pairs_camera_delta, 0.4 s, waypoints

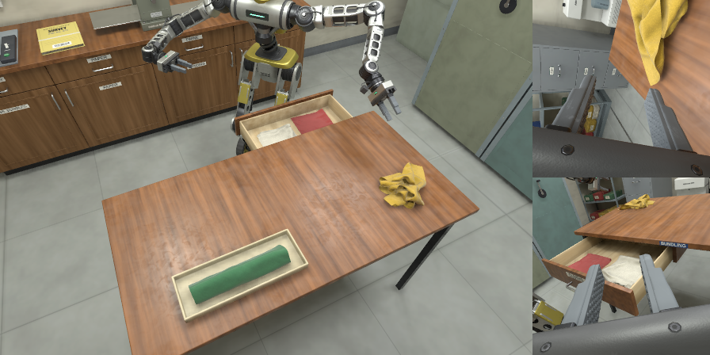R -366 -502 1533, 90 38 -20, -42 69 -59, 37. L 504 -251 1327, 42 89 -14, -23 26 94, 50. Base. Camera 1845, 1 -65 -76

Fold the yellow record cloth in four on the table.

R: position x=-6 y=-5 z=+4 rotation rx=+0.0 ry=+0.3 rz=+0.4 | L: position x=+15 y=-9 z=+7 rotation rx=+0.0 ry=-0.9 rz=-1.0 | base forward=-2 left=+0 turn_left=-2.2
